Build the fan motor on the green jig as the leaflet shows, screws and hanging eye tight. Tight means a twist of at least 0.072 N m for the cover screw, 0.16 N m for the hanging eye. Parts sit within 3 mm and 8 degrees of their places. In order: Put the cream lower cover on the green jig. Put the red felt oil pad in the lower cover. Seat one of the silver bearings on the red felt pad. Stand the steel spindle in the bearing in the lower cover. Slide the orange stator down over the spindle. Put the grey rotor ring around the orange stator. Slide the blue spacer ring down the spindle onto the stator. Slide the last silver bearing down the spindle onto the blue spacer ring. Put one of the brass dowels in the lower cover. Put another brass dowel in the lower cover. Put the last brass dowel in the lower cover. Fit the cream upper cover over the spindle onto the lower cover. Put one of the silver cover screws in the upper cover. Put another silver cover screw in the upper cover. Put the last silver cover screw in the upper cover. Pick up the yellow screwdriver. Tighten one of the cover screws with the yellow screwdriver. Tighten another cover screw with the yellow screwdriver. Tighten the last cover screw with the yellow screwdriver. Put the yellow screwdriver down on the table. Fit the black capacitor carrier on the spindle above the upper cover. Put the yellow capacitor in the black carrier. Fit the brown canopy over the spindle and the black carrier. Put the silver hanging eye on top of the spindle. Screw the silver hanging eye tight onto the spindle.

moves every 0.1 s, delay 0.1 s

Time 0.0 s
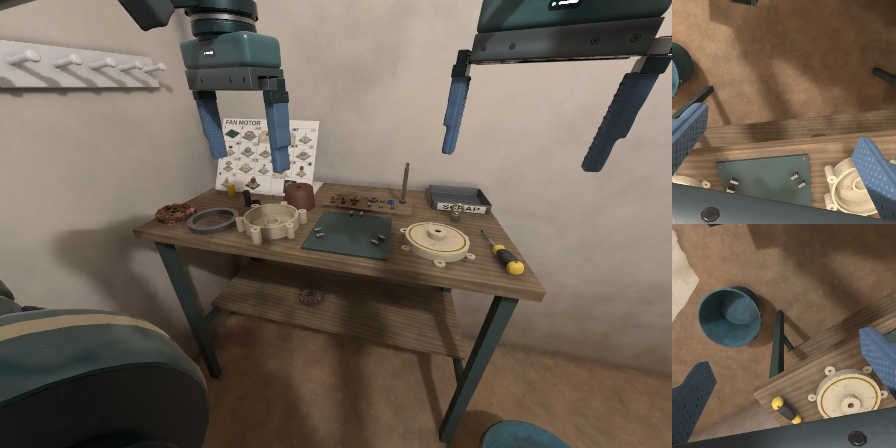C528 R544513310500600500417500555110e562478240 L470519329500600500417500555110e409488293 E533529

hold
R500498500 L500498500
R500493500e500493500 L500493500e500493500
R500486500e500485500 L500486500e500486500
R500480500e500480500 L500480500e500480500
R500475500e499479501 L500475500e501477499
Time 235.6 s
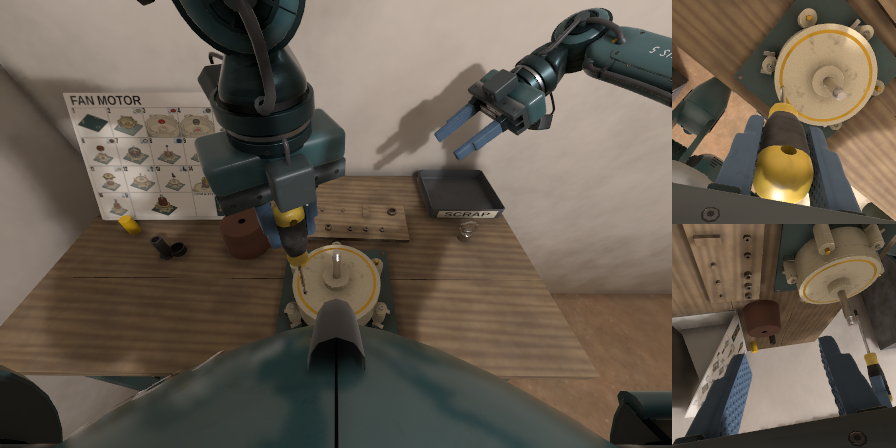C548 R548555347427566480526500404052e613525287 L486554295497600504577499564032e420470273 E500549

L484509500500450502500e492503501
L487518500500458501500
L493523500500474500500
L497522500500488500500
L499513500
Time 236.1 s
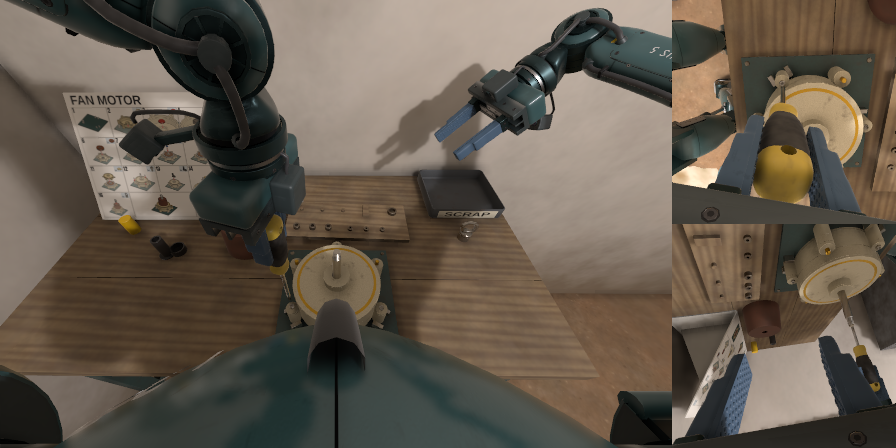C548 R548555347427566480526500404052e613525287 L480563295495600502525500597032e420471273 E500549

L500505500
hold
hold
L501500499
hold
L501505499
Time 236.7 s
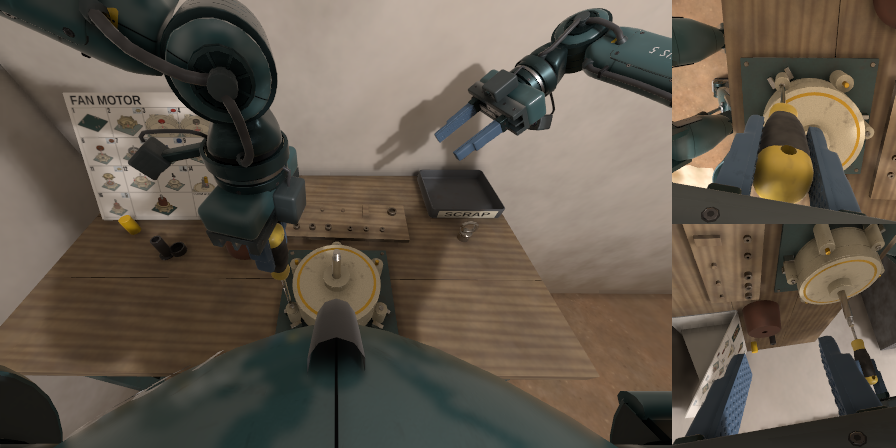C548 R548555347427566480526500404052e613525287 L480565295495600502525500597032e421471274 E500549

L501509500500504500500
L499508501500525500500
L498503503500547500500
L498502504500558500500
L498502505500562500500
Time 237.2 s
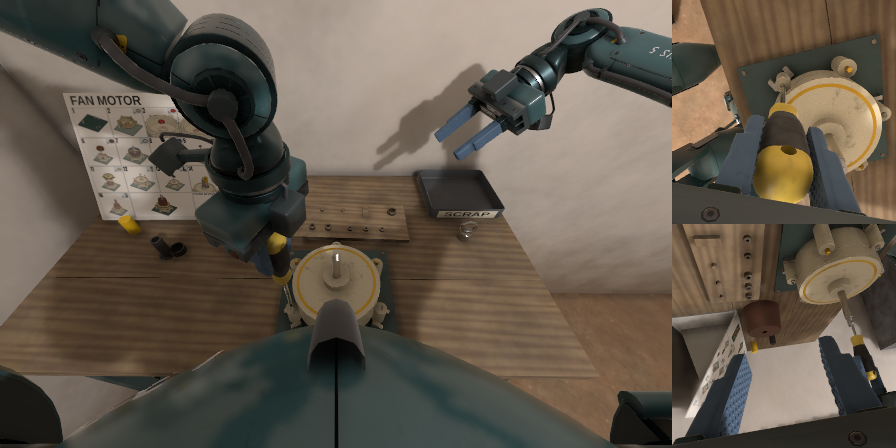C548 R548555347427566480526500404052e612525287 L480567295496600503556500583032e418475278 E500549

L499502505501562500500
L500502505502562500500e488518512
L501502506502562500500e491517511
L502502506503562500500e491518511
L502502505503562499500e492519510
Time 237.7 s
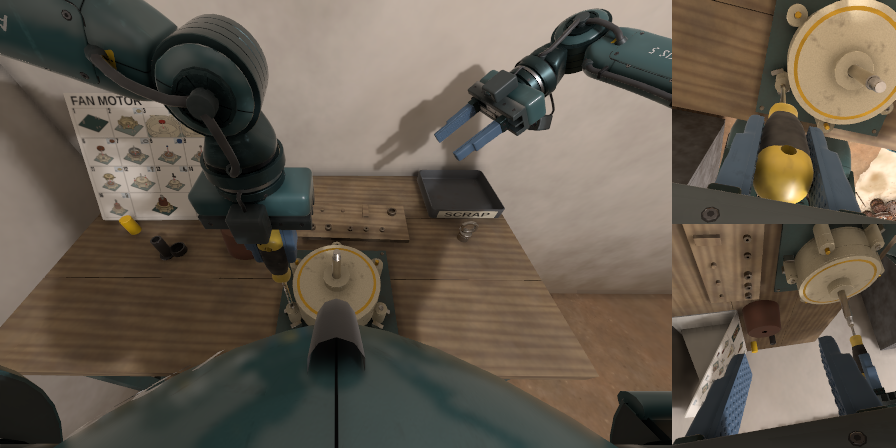C548 R548555347427566480526500404052e613525288 L481567296501600502597500475032e409488287 E500549

L503502505503562499500e493518510
L503503504503562499500e494518510
L503503503503562498500e495518509
L503503502503562497500
L503503502503562497500
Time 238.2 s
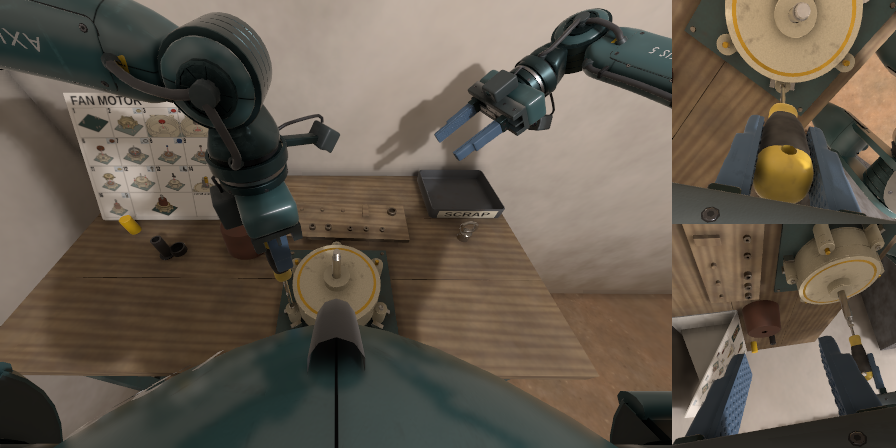C548 R548555347427566480526500404052e613525288 L483567296503600499530498405032e407496292 E500549

L503503501502562497500e499515508
L503503500502562497500
L502503499501562497500
L502503499501562497500e500515507
L501503499500563497500
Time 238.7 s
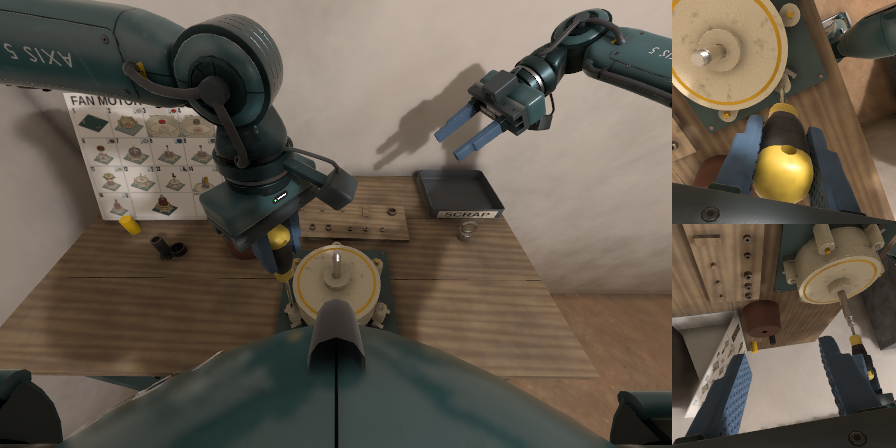C548 R548555347427566480526500404052e613525288 L483567295501600496427497431032e407504297 E500549

L500503498500563497500e500514506
L499503498499562497500
L498503498499558497500e499512504
L499503499499537498500
hold
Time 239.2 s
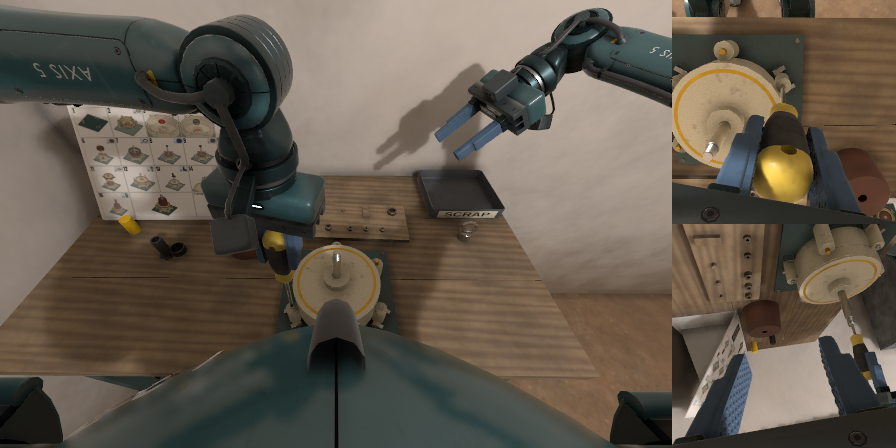C548 R548555347427566480526500404052e613525287 L483567294497600497409498541032e408511300 E500549

L500503500499503499500
hold
L500503499
L501502499500499499500
L501497499499495500500
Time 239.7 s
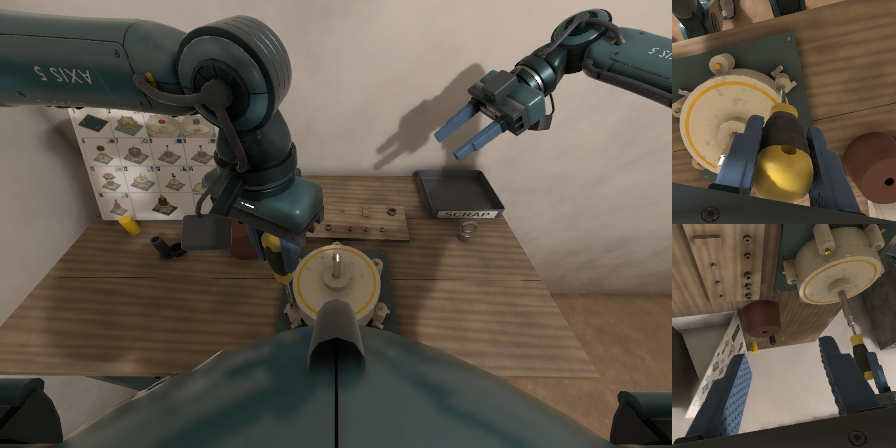C548 R548556347427566480526500404052e613525287 L482567294497600497411499546032e408511300 E500549

L501492500499487499500
L502492501500468499500
L502496502501450500500
L502500503501442501500e498486493
L502500504501440501500
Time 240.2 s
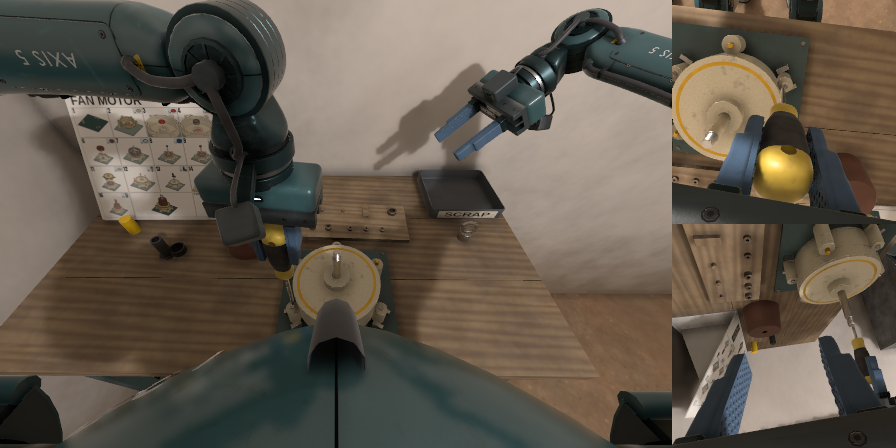C548 R548555347427566480526500404052e613525287 L483565294500600496400500504032e407508298 E500549

L502499504501440500500
L501499503500440500500e497485491
L499500503500440500500
L499500503501439500500
L498500503501440501500e500483490
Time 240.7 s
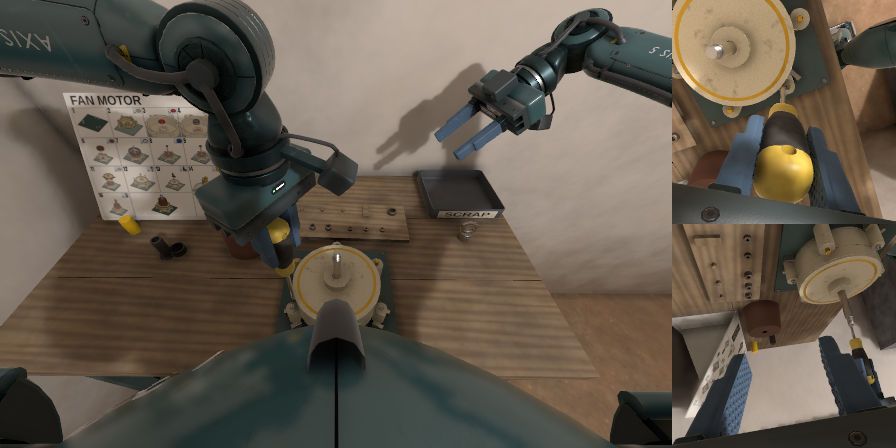C548 R548555347427566480526500404052e613525287 L483565296504600498451500413032e406501294 E500549

L498499502501440501500
L497499501501440501500
L497500501500440500500e504481488
L497500500500440500500
L497499499501440500500
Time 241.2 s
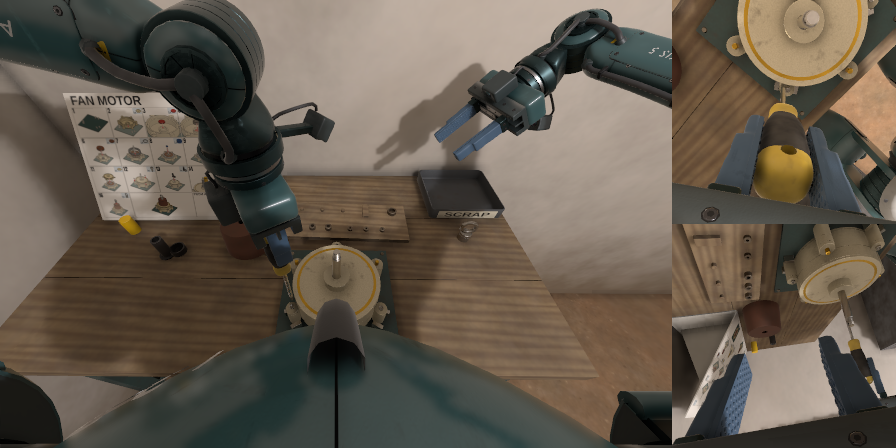C548 R548556347427566480526500404052e613525287 L482565297503600503555501417032e406492288 E500549

L497499498501439501500
L497500498500439501500e513478486
L499500498500440500500
L500499497500440500500
L500499496500440500500
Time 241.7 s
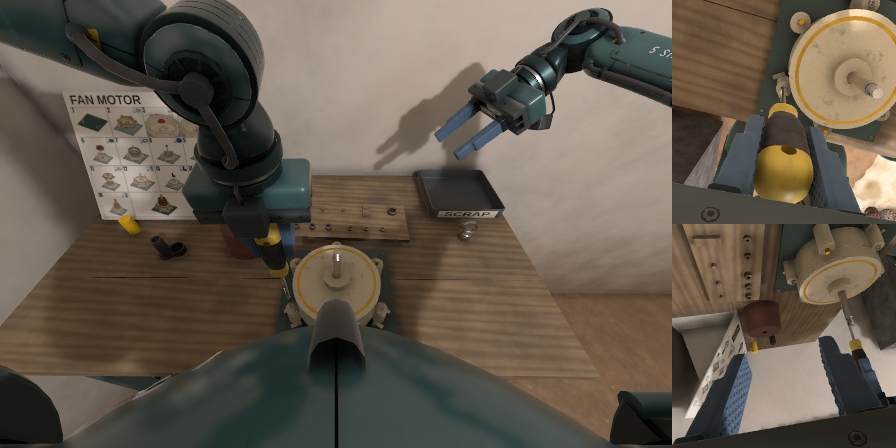C548 R548555347427566480526500404052e613524287 L480564296498600505598500522032e413478280 E500549

L500499496500439501500e520477483
L501499497500440501500
L502499497500444500500
L501500498500464500500
hold
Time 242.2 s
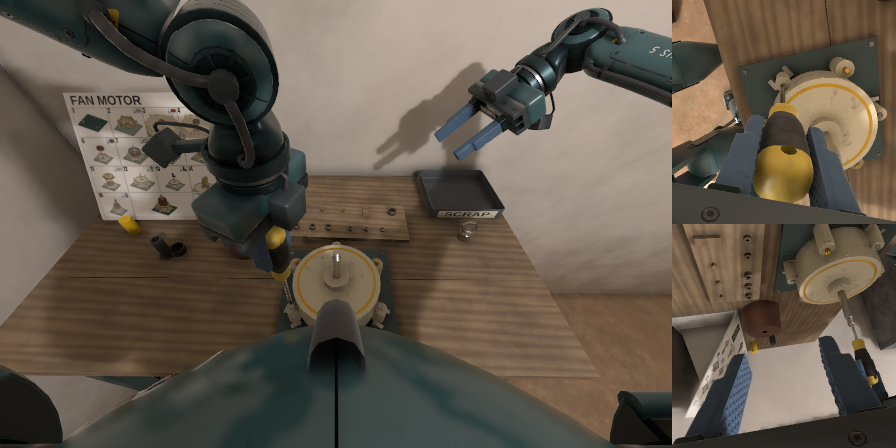C548 R548555347427566480526500404052e613525287 L480564294495600502537500593032e422470273 E500549

L500500500500498500500
hold
hold
L499500500
L499501500
L499506500
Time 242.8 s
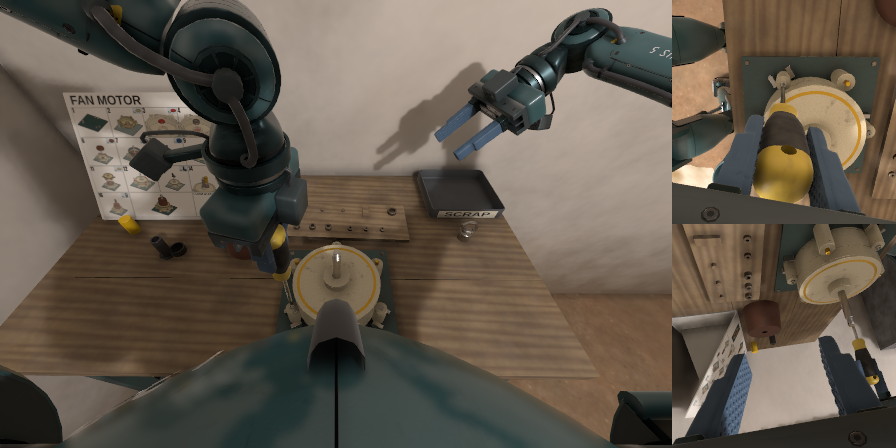C548 R548555347427566480526500404052e613525287 L480565294495600502525500597032e423469272 E500549

L499511501500504500500
L499509502500525500500
L498504503500547500500
L498503504500559500500
L498503505501561500500
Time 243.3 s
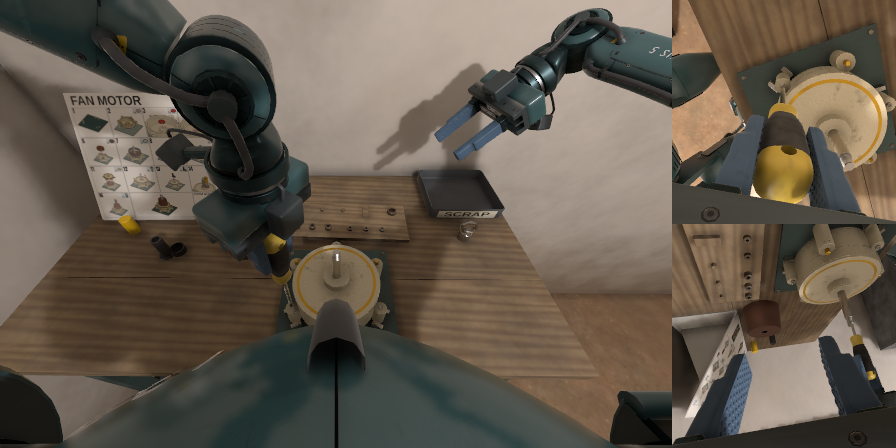C548 R548555347427566480526500404052e613525287 L480567295497600503573500569032e417475278 E500549

L499503506501562500500e484520515
L499503506502562501500e487519513
L500503506502563501500e488520514
L501503506503562500500e489520513
L501503505503563500500e492518512
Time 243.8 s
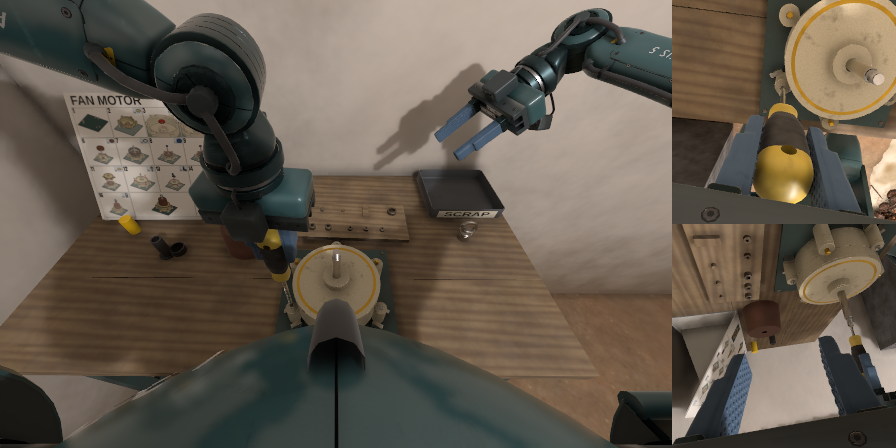C548 R548555347427566480526500404052e613525288 L481567296502600502593499464032e409487286 E500549

L502503505503562500500e494518511
L503504504503562499500e495518510
L503504504503563499500e496517510
L503504502504563498500e497517510
L503504502504562498500e498517510
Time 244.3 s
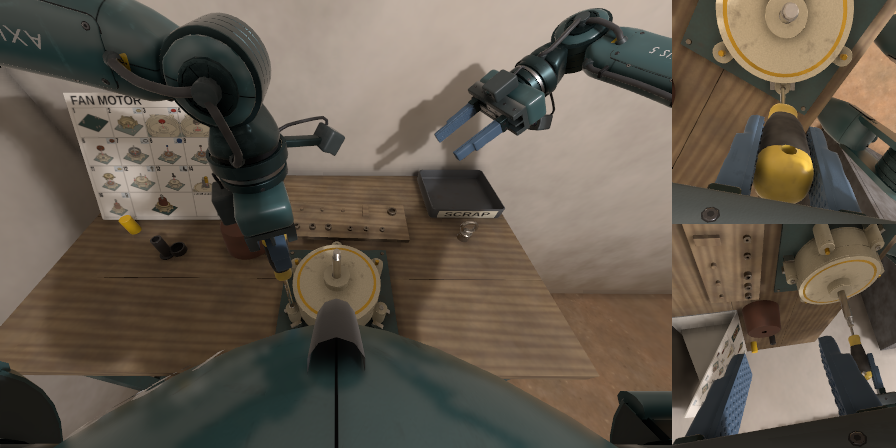C548 R548555347427566480526500404052e613525288 L483567296503600498519497402032e407494291 E500549

L502504501503562498500e499516509
L502504501502562497500e499516508
L501504500502562497500e499516508
L501504499502562497500e500515508
L500504499502562497500e500515507
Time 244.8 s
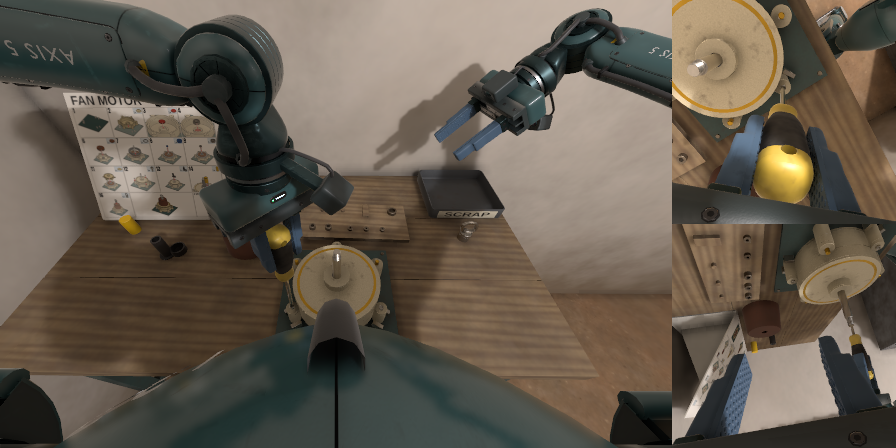C548 R548555347427566480526500404052e613525288 L483567295500600495414497449032e407504297 E500549

L500504499501562497500e500515507
L499504499500562497500e500515506
L498504499500558498500e500513505
L499504499500538498500e499510503
Le498505501
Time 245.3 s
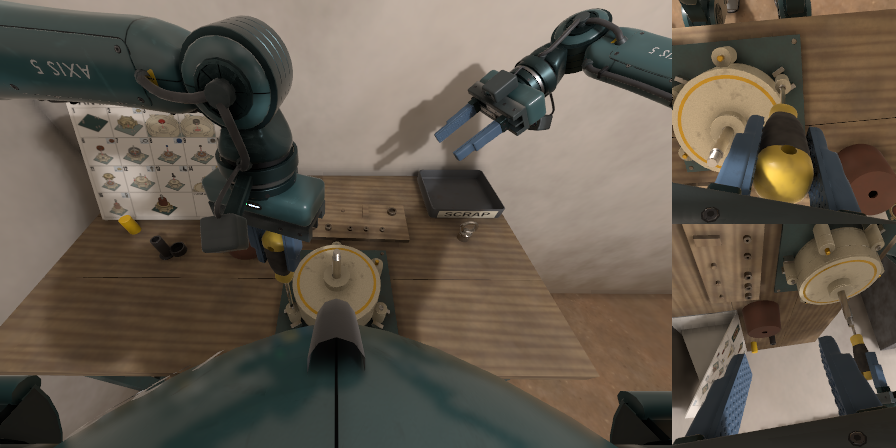C548 R548555347427566480526500404052e613525287 L482567294496600496410498543032e408509299 E500549

L500504500500503499500
hold
L500503501
L501498501500495499500
L501493501500487499500
L502492501501468499500
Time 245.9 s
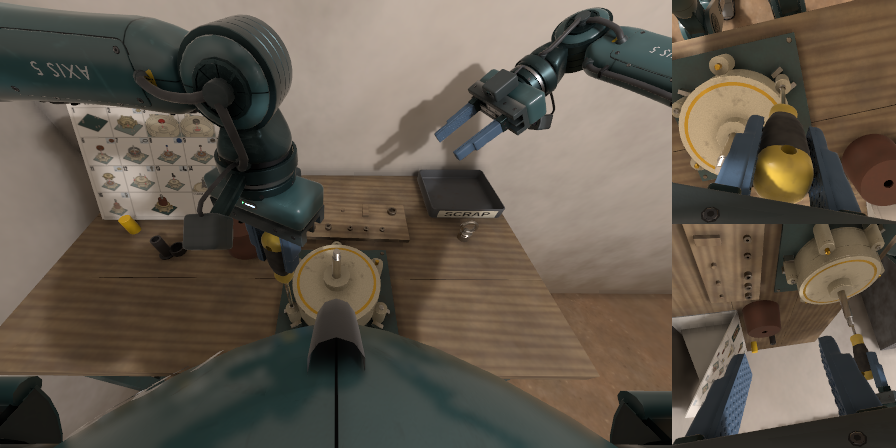C548 R548555347427566480526500404052e613524287 L483566294497600496409499541032e408509299 E500549

L503496501501451500500e497487494
L503499502501442501500e498485493
L503500504501440500500
L501500504501440500500e497486491
L500500504500440500500e498485491
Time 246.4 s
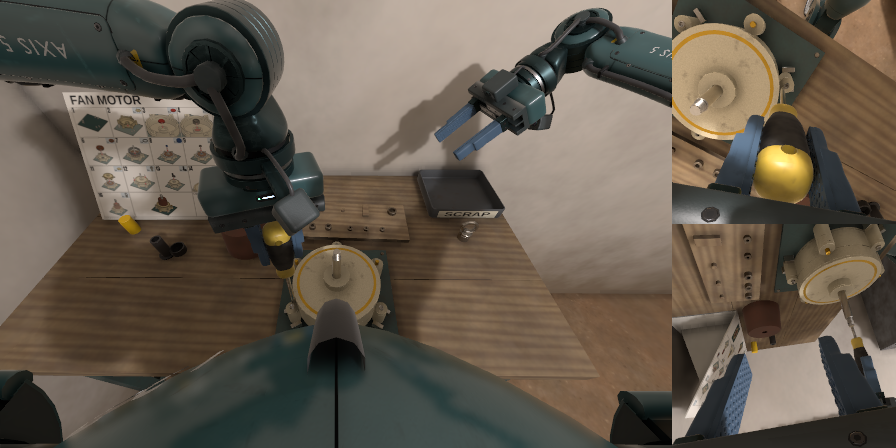C548 R548555347427566480526500404052e613524287 L484565295502600497412500452032e407502295 E500549

L500499503500439500500e498484490
L499500503501439500500
L498499503501440501500
L498499503500440501500e502482489
L497500502500440500500
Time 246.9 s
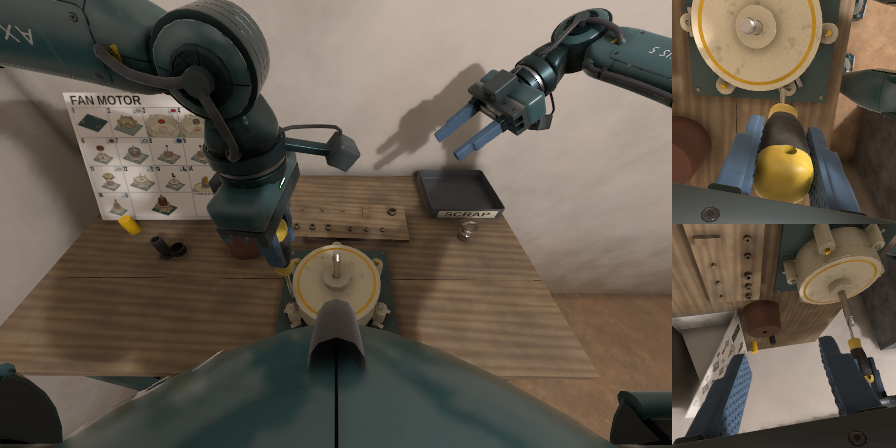C548 R548555347427566480526500404052e613525287 L483565297504600501503501400032e407494290 E500549

L497500501501439500500
L497499500501440501500e507479488
L497499500500440501500
L497500499500439500500e511477486
L497500497500440500500
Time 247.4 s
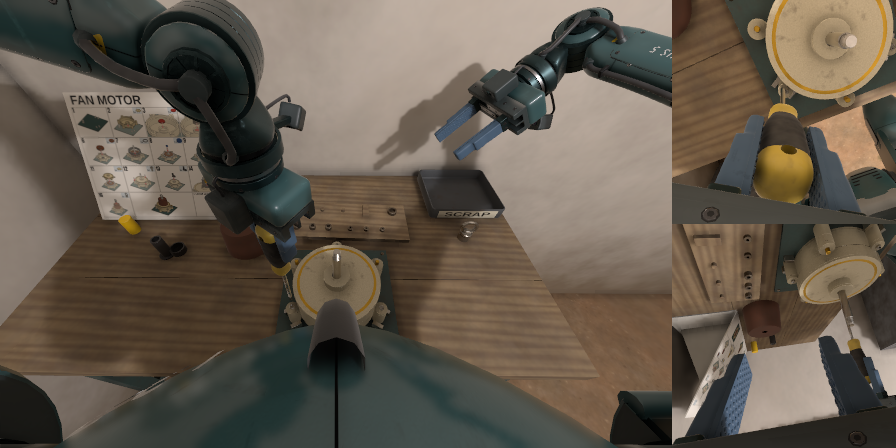C548 R548555347427566480526500404052e613524287 L481565297501600505591501458032e410483283 E500549

L497499497500440501500
L498499497500439501500e518478483
L500500497500439501500
L500500496501440501500e514486489
L501499496500440500500e512489491
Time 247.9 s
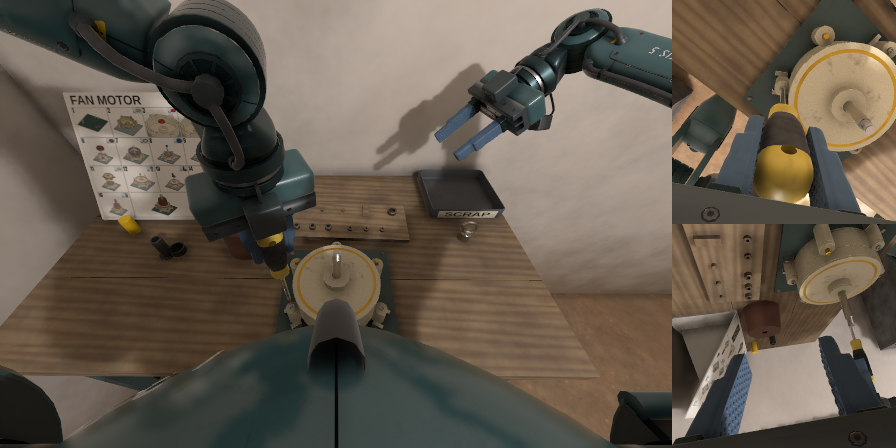C548 R548555347427566480526500404052e613525287 L480565296496600504578501562032e419473276 E500549

L501501496500444500500e515487489
L501506498500464500500
L500510499500491500500
L499508501500523500500
L499504503500548500500
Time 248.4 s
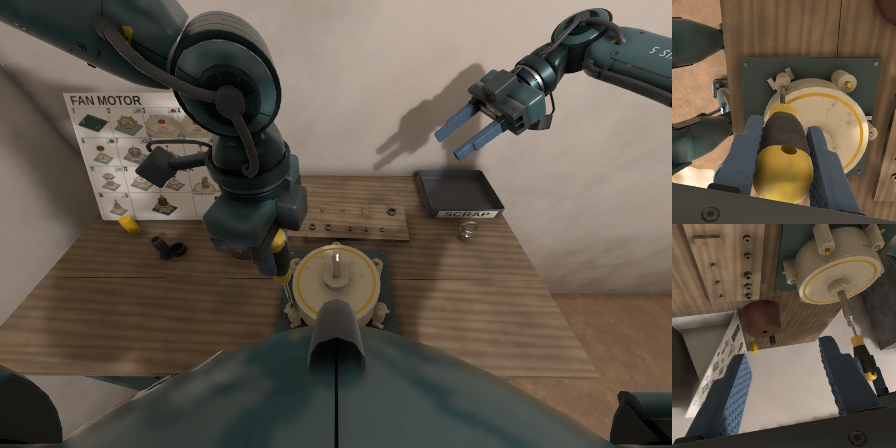C548 R548555347427566480526500404052e612525287 L480567295494600502527500596032e423470274 E500549

L498504504500560500500
L498504505500562500500
L499504506500562500500
L500504506501563500500e485521514
L500504506502563500500e488519512
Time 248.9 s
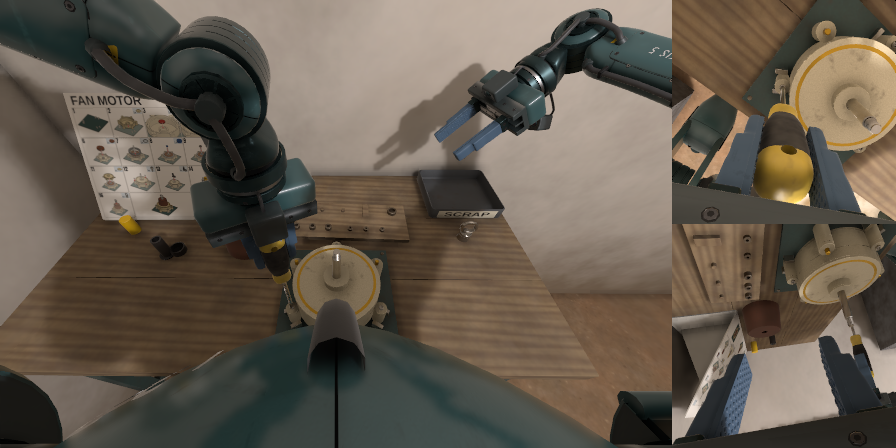C548 R548555347427566480526500404052e613525288 L481567296499600503598500520032e412482283 E500549

L501504505502563500500e489519512
L502504505502563500500e491520513
L502504505503562499500e493520512
L502504504503563499500e494519511
L503504503503563498500e495518510
